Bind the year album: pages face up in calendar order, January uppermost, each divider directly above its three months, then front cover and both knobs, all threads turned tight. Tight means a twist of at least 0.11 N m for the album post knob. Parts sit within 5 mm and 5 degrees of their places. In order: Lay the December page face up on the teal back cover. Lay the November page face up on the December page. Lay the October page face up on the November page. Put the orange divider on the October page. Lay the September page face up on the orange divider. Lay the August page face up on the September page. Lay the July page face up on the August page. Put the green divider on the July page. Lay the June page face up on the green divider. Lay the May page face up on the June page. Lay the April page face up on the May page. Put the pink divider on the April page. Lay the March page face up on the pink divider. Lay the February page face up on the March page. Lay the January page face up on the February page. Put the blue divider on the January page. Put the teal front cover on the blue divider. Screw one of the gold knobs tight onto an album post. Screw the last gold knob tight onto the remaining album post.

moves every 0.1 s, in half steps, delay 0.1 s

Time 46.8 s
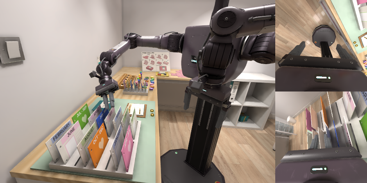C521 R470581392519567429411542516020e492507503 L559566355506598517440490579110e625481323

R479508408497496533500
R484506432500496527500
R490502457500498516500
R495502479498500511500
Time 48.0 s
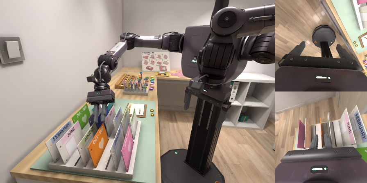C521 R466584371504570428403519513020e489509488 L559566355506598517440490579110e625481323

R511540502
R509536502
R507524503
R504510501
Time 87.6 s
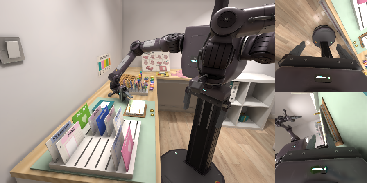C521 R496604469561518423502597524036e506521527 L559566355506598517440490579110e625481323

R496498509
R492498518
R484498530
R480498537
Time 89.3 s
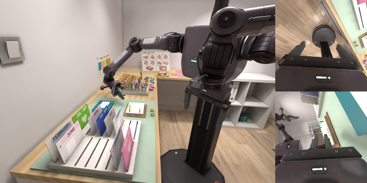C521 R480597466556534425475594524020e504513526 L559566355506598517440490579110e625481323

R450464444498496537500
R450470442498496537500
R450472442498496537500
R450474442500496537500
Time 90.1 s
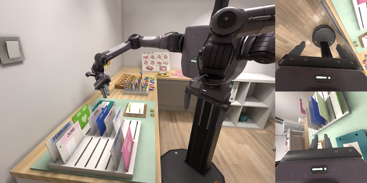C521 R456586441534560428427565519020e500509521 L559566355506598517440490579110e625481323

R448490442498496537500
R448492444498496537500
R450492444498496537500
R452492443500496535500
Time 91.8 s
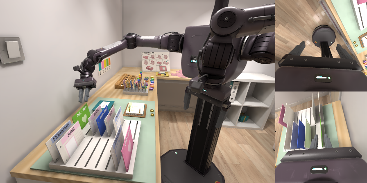C521 R433584417504569428403519513020e494509508 L559566355506598517440490579110e625481323

R510538500
R510534500
R508522500
R506510501
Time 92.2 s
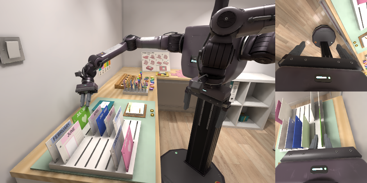C521 R435592417504569428403519513020e493512507 L559566355506598517440490579110e625481323

hold
R502498501
R502498501500500502480
hold
hold
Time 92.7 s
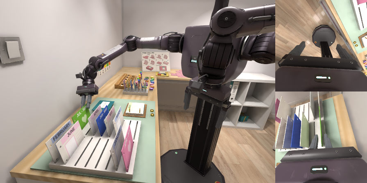C521 R435593417504570428403519513020e494512507 L559566355506598517440490579110e625481323

hold
hold
hold
hold
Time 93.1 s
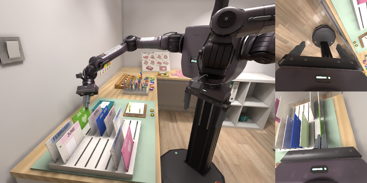C521 R435593417503570428403518513001e494512507 L559566355506598517440490579110e625481323

hold
R500478500
R494454501
R488424501
R486404501
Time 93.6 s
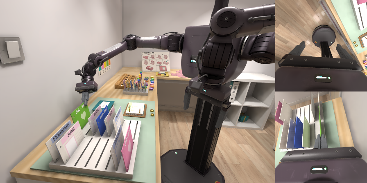C521 R433584418503570428403518513001e494508509 L559566355506598517440490579110e625481323

R486400501
R491412506500500498500
R512432518500500492500e505470505
R534452531500502484500
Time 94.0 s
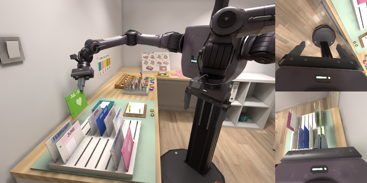C521 R432565420505569428403521513001e495501510 L559566355506598517440490579110e625481323

R561472550500502475500
R583486565501504467500
R592494571500504463500
R594498571500504463500
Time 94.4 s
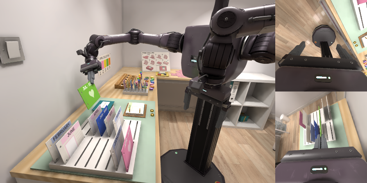C521 R447562433518567428411542516001e502502523 L559566355506598517440490579110e625481323

R592504571502504463500
R592510569502502463500
R592516569502502465500
R592522569502504465500
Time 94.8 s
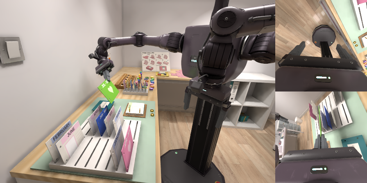C521 R467564448533560427426564519001e512508535 L559566355506598517440490579110e625481323

R590528568502504463500
R587532566500504463500
R582538561500504463500
R573542557502502463500
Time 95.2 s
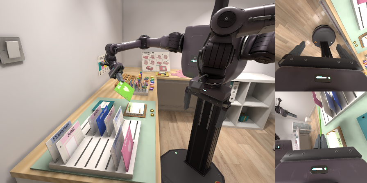C521 R486571462546549426447582521001e522512543 L559566355506598517440490579110e625481323

R559544544502502463500
R544548531502504463500
R526554516502504463500
R512558506502504463500
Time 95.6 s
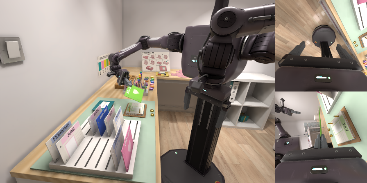C521 R495582469556534425473594523001e518511541 L559566355506598517440490579110e625481323

R504558501502504465500
R504552499503504467500
R504540499502504475500
R504526501500502484500
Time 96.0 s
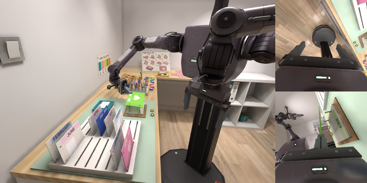C521 R495594469561520423498597524001e509513532 L559566355506598517440490579110e625481323

R504512501500502492500
R504504499501502496500
hold
hold
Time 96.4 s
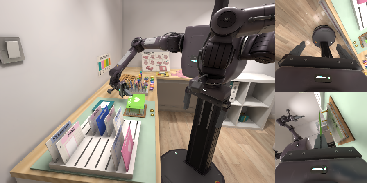C521 R496596469561517423503597524001e508515531 L559566355506598517440490579110e625481323

hold
R500500502
R501502504
R500510502
R502516500
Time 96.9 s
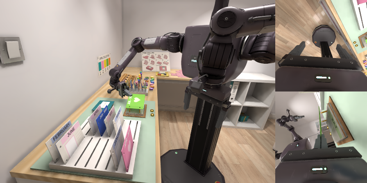C521 R495596469561518423503597524001e508516530 L559566355506598517440490579110e625481323

R504520499
R502520501
R502518501
R502518500500500500535
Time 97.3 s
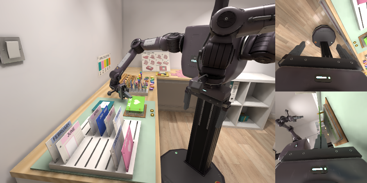C521 R495601469561517423503597524001e507518529 L559566355506598517440490579110e625481323

R502512500
hold
hold
hold
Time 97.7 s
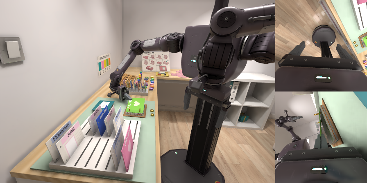C521 R495603469561517423503597524005e506520528 L559566355506598517440490579110e625481323

hold
hold
hold
R502498501
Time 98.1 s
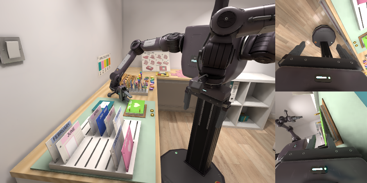C521 R495603469561517423503597524036e506520528 L559566355506598517440490579110e625481323

R498498509
R492498518
R484498528
R481498535e485504479
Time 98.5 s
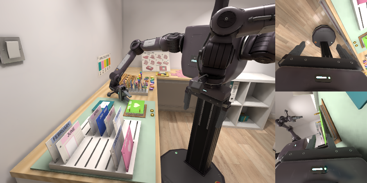C521 R493603473561517423503597524036e505519527 L559566355506598517440490579110e625481323

R483498533
R489496523
R496496511
hold
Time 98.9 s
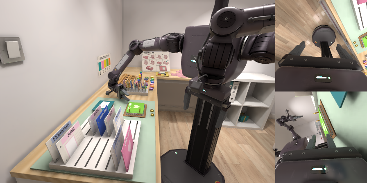C521 R490603478561517423503597524036e504519525 L559566355506598517440490579110e625481323

hold
hold
R496492482500498508484
R486482464499498515500
R474468440499498523500
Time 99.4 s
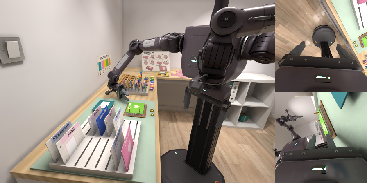C521 R489602476561519423499597524036e504518525 L559566355506598517440490579110e625481323

R466458422499496531500
R461454411500496535500
R460454409500496535500
R459454411500496535500
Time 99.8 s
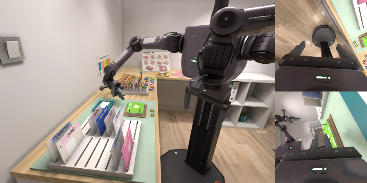C521 R480594459557533425477594523020e504512526 L559566355506598517440490579110e625481323

R457456409498496535500
R458460407498496535500
R458464405498496537500
R455470404498496537500
